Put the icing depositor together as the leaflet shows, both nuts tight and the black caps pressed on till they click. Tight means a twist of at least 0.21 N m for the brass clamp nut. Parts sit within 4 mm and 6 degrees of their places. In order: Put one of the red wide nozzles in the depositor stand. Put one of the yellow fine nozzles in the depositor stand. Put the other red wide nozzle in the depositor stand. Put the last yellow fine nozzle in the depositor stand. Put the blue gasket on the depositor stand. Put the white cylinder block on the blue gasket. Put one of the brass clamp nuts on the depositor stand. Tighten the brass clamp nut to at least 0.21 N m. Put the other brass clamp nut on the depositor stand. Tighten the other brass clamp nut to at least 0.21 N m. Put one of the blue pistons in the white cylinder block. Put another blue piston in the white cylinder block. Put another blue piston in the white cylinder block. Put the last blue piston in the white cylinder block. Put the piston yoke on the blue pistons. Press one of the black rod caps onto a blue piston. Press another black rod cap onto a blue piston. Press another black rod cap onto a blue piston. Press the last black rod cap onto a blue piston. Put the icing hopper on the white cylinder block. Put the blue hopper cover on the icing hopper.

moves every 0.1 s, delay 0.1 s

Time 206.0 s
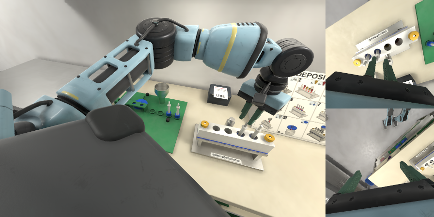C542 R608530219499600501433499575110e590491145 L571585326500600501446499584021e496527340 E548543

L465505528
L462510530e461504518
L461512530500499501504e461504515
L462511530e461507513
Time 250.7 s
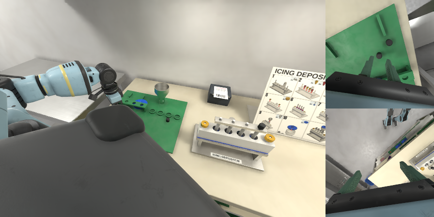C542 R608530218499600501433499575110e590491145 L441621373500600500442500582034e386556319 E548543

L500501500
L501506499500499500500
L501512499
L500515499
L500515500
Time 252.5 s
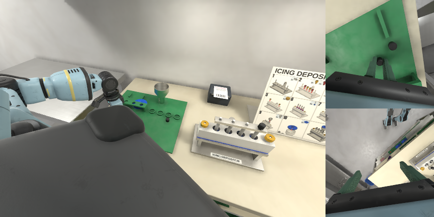C542 R607529218499600501433499575110e590491145 L441630372500600500442500581018e387555320 E548543

L500464500
L501457500500500500500e497502496
L507454498e501502501
L515454495e505499508
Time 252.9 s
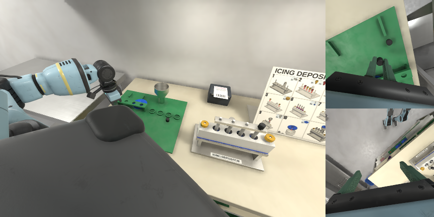C542 R607529218499600501433499575110e590491145 L441615372500600500442500581018e385556318 E548543

L527462490
L537472486
L544479485500501500500
L547483484
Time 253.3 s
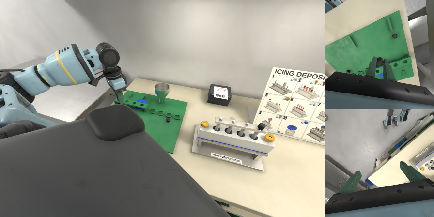C542 R608530219499600500433499575110e591491145 L453599368500600500442500581018e390554324 E548543

L548487483
L548490482
L548493482
L548493483500501500500
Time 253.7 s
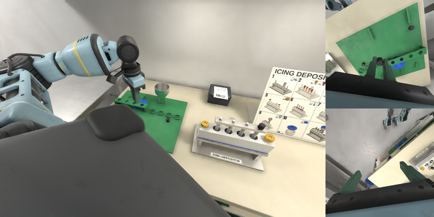C542 R608530219499600501433499575110e591491145 L477592360500600500442499582018e405545339 E548543

L549493483
L549493483
L549494483e544481518
L548494483500501499500e544480514
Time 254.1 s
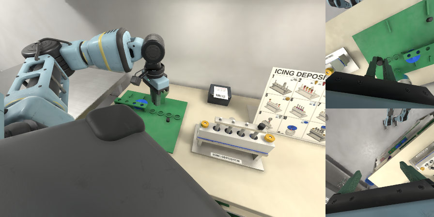C542 R608530219499600500433499575110e591491145 L496589353499600500443499582018e419540346 E548543

L548493482
L548492483
L548494483
L549494482
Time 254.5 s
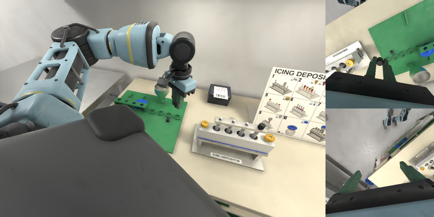C542 R608530219499600501433499575110e591491145 L517586345499600501444499583018e440532352 E548543

L548493483500501500500e550488498
L548493483e549489495
L548494482e549492492
L548495483e548494489
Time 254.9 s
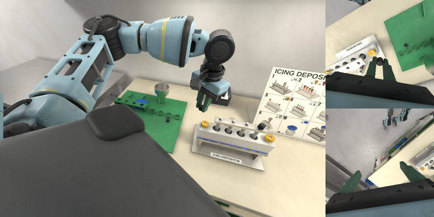C542 R608530219499600501433499575110e590491145 L539583337499600501444499583018e463527351 E548543

L549494483500501499500e547494485
L548497482e547498483
L545499484e544499481
L539502486
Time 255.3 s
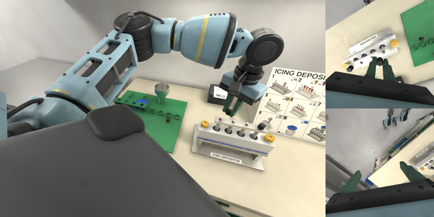C542 R608530219499600501433499575110e590491145 L560581329499600500445499584018e485525345 E548543

L529503490
L518509494
L509506498
hold
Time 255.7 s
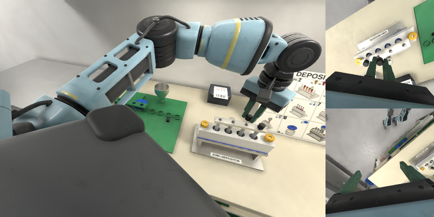C542 R608530219499600501433499575110e590491145 L574583325499600500445499583018e497526339 E548543

hold
hold
hold
L499505500499500501500
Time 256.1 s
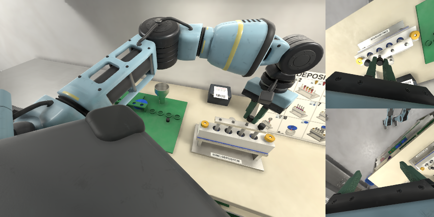C542 R608530219499600501433499575110e591491145 L574584324500600501445499584018e498527338 E548543

L499508499
L499508499
L500506500
L500506501
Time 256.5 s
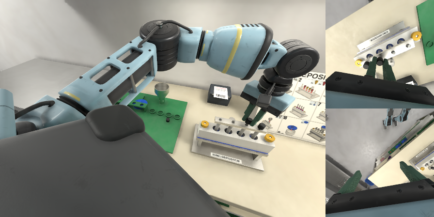C542 R608530219499600501433499575110e591491145 L574587324499600500445500584018e498528338 E548543

L500505500
L500503500
hold
hold
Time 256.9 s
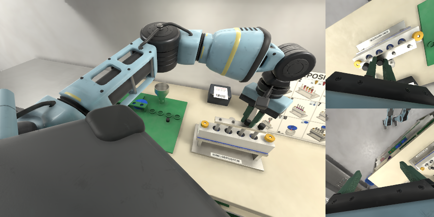C542 R608530219499600501433499575110e591491145 L574588324499600500445500584018e498529339 E548543

L500503500
L500505500
L500506500
L500506500
hold
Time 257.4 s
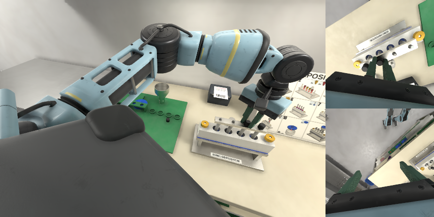C542 R608530219499600501433499575110e591491145 L574590324499600500445500584018e498530339 E548543

hold
L500503500
L500500500
L499497500
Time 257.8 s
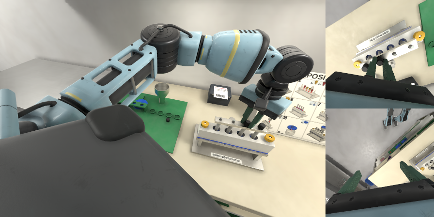C542 R608530219499600501433499575110e591491145 L574589324499600500445500584018e499530339 E548543

L499495500
L500495500
L500497500
hold
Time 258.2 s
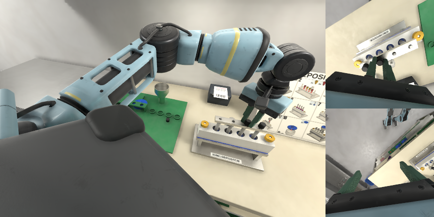C542 R608530219499600501433499575110e590491145 L574588324499600500445500584018e498530339 E548543

hold
L500503500
L500506500
hold
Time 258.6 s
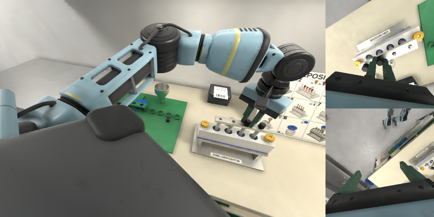C542 R608530219499600501433499575110e591491145 L574589324499600500445500584018e498530339 E548543

hold
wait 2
L500501500500500500514
L500501500500500500513
hold
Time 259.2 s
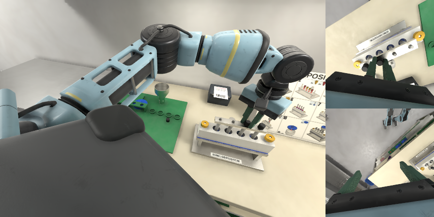C542 R608530219499600501433499575110e591491145 L574589324499600500445500584019e498530339 E548543

hold
hold
hold
L500489500
L498478501e497486498
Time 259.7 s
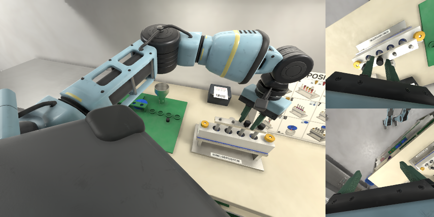C542 R608530219499600501433499575110e591491145 L574589324499600500445500584031e498530339 E548543

L490474506500499500500
L480477512500497500500
L468489519500495500500
L460499525500494500504
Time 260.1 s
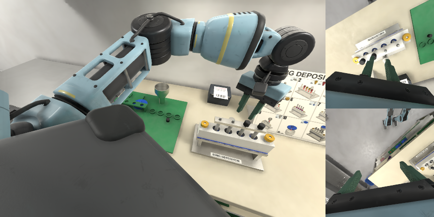C542 R608530219499600501433499575110e591491145 L566579330499600500441500581031e489525343 E548543

L457505527500494500500e456501519
L457507527500494500500e455502516
L457508526500493500500e456505513
L457509526500493500500e456508511
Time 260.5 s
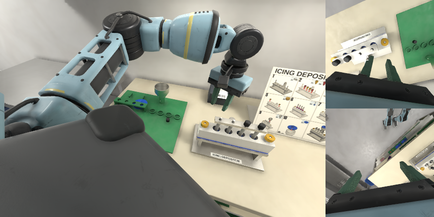C542 R608530219499600501433499575110e591491145 L549581340500600500435500576035e474525349 E548543

L457512526500494501500e457509508
L458513526500494501500e458509505
L460514525500494500503
L460521525500494500500
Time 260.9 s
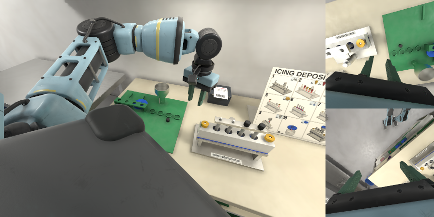C542 R608530219499600501433499575110e591491145 L530586352500600500428500569035e455529352 E548543

L463526524500494500496
L465530522500494500497
L470536518500495500500
L476540515500496501500
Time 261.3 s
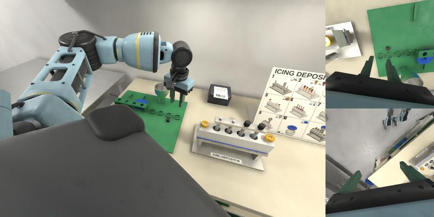C542 R608530219499600501433499575110e591491145 L514599362500600500422500562035e438537352 E548543

L484542510e491511499
L490540506500499500500
L495531503
L498522502
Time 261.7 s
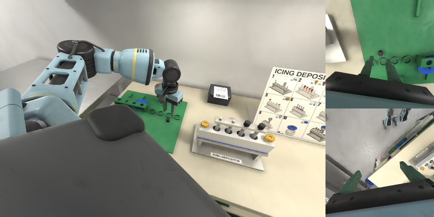C542 R608530219499600501433499575110e591491145 L507617365500600499420500560035e433542352 E548543

L500511501
hold
hold
hold
L500506500
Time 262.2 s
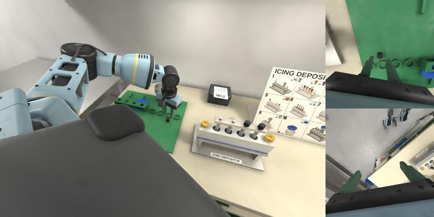C542 R608530219499600501433499575110e591491145 L507621366500600499420500560035e434545352 E548543

L500513500
L500516500
L500515500
L500514500
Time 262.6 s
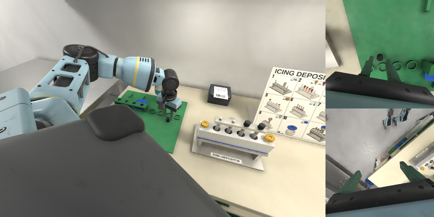C542 R608530219499600501433499575110e591491145 L507626366500600499420500560035e435546352 E548543

L500512499
L500506500
L500502500
hold
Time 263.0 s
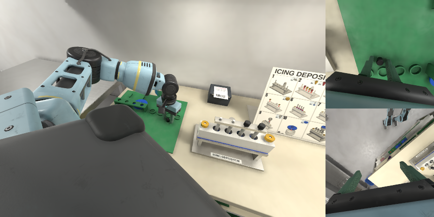C542 R608530219499600501433499575110e591491145 L507630366500600499420500560035e436548352 E548543

L500500500501500500473
hold
hold
hold
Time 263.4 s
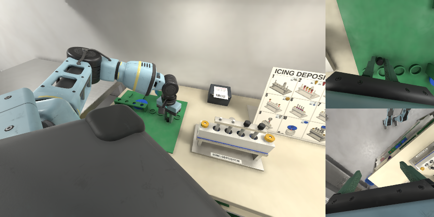C542 R608530219499600501433499575110e591491145 L507630366500600500420500560018e436548352 E548543

hold
hold
L500488500
L500475499e495489499
L500463499e492486498
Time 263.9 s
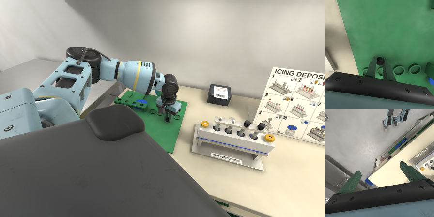C542 R608530219499600501433499575110e591491145 L507629366500600500420500560018e435547352 E548543

L500456499e493486498
L503451498
L508451495
L517456488
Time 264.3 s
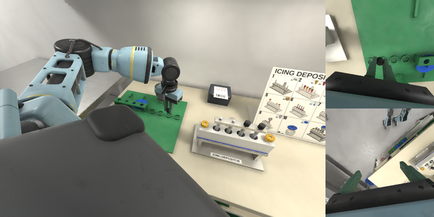C542 R608530218499600500433499575110e591491145 L507609365500600501420500560018e432541351 E548543

L527464481
L536474476e533484504
L541482473e539484503
L543486472e541487501
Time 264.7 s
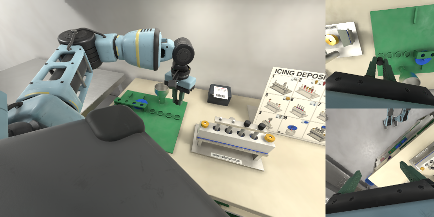C542 R608530218499600500433499575110e590491145 L521592356499600501420499560018e446532352 E548543

L543486472e542487498
L541487472e542489496
L542487471e543488493
L542488472
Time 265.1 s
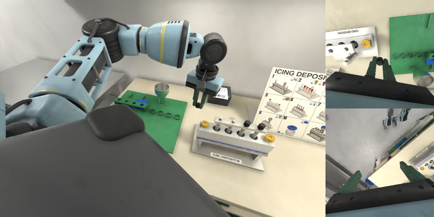C542 R608530219499600501433499575110e591491145 L538587345499600501420499560018e461529352 E548543

L542487473
L539491473
L535495476
L526503483
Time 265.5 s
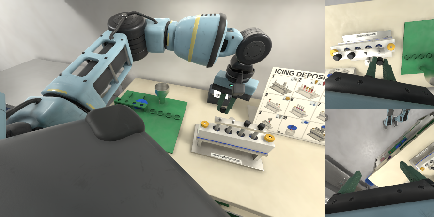C542 R608530219499600501433499575110e591491145 L556582333499600501420499560018e480525347 E548543

L515508490e515501494
L506507496e506499497
hold
hold
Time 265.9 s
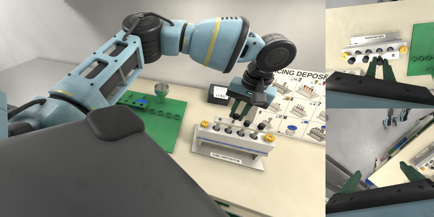C542 R608530218499600500433499575110e590491145 L563584327499600501420499560018e488525343 E548543

hold
hold
hold
L500503500
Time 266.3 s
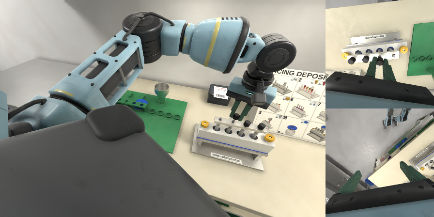C542 R608530219499600501433499575110e590491145 L564584327500600501420499560018e488525344 E548543

L500507500
L500508500
L500506500
L500506500
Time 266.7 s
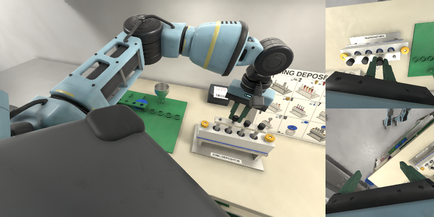C542 R608530219499600501433499575110e591491145 L564586327500600501420499560018e488526344 E548543

L500506500
hold
hold
hold
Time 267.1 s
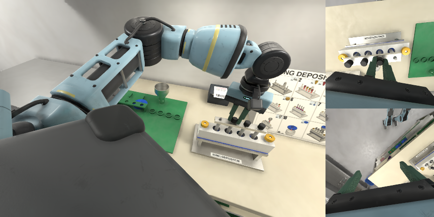C542 R608530219499600501433499575110e591491145 L564588327500600501420499560018e488527344 E548543

L500502500
L500505500
L500506500
L500506500
hold
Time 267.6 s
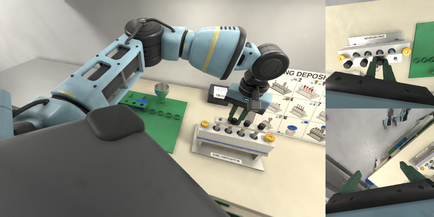C542 R608530219499600501433499575110e591491145 L564589327500600501420499560018e488528344 E548543

hold
L500503500
L500500500
L500497500
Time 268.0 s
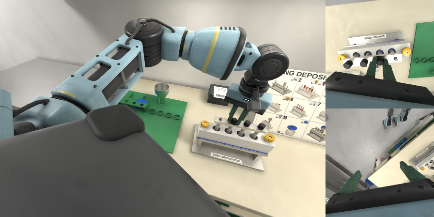C542 R608530219499600501433499575110e591491145 L564589327500600501420499560018e488528344 E548543

L500494500
hold
hold
hold
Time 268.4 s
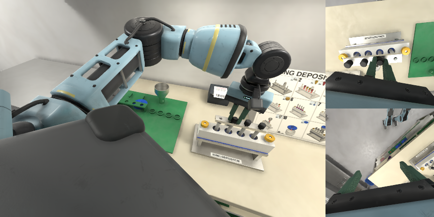C542 R608530219499600501433499575110e591491145 L564588327500600501420499560018e488527344 E548543

hold
L500503500
L500505500
L500504500
hold
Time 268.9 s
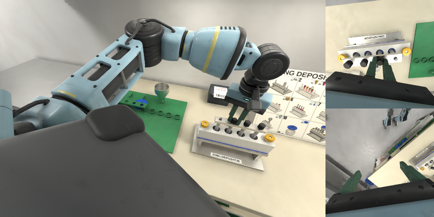C542 R608530219499600501433499575110e591491145 L564589327500600501420499560018e488528344 E548543

hold
L500501500499500500515
L500501500499500500513
hold
hold
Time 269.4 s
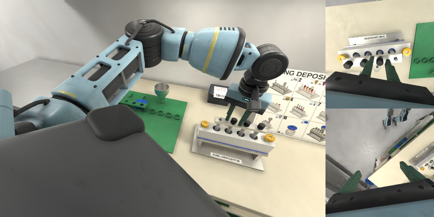C542 R608530219499600501433499575110e591491145 L564590327500600500420500560031e488528344 E548543

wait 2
L500488500
L497478501
L481481505e482488505
L464491510e465493512
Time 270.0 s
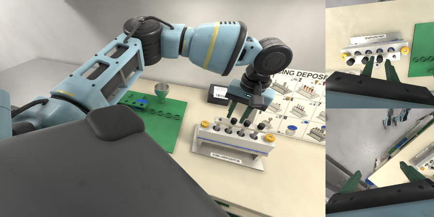C542 R608530219499600501433499575110e590491145 L563585328500600500420500560031e487526344 E548543

L454498515e455499515
L450503517e450503514
L449507516e450506511
L449506516500500501504
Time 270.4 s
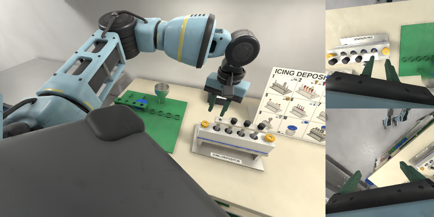C542 R608530219499600501433499575110e591491145 L545583333500600500420500560031e469525350 E548543

L450506515
L450507516
L450507516500500500497
L449507516
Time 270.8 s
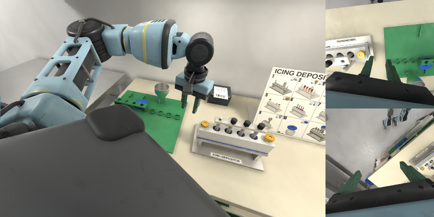C542 R608530219499600501433499575110e591491145 L519586341500600500420500560034e439532352 E548543

L449506516
L450506516
L449507516
L450507516
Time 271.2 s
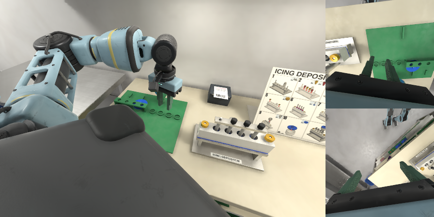C542 R608530219499600501433499575110e591491145 L499589347500600500420500560032e422538347 E548543

L449507515500500501505
L450507515
L450507515e464520471
L449507516e468521469
